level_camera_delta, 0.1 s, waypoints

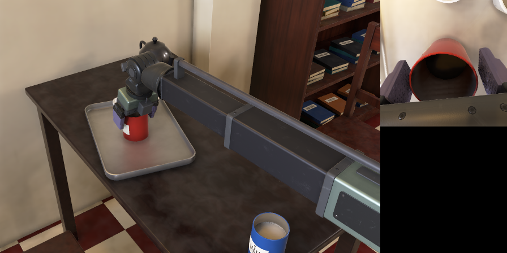R -136 670 979, -20 95 24, 79 1 61, 89. Camera 1482, 2 58 81, 100 -3 0

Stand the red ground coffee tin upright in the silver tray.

R500500500500501500505
